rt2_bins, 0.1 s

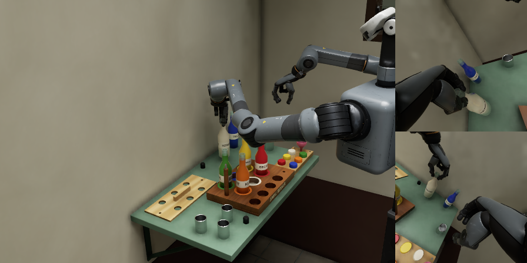R 614 -176 265, 0 0 -100, 96 29 -1, 32, tips 17 23 123, 26 71 124, 6 71 124, -13 40 66. L 751 65 192, 0 0 -100, -72 69 0, 14, tips 17 -33 122, 25 -62 124, 6 -65 124, -13 -40 58. Base. Camera -596 1237 960, 73 -55 -41, -62 -78 -5

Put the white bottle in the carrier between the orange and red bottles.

0 128 128 128 128 128 128 171 128 128 128 128 128 128 128 128 128 128 128 128 125 130 130 128 128 128 254 128 128 128 128 128 128 128 128 128 128 128 128 128 128 128
